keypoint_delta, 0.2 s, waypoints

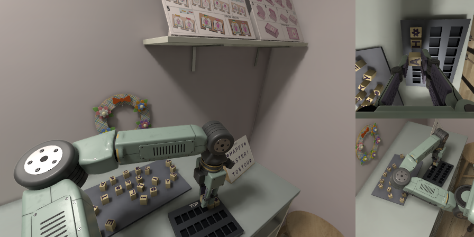R 93 451 353, -3 100 7, 39 8 -92, 23. Base. Camera 532, 0 41 91, 100 0 0

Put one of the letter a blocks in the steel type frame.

R502509498508501478490497521 B500500500
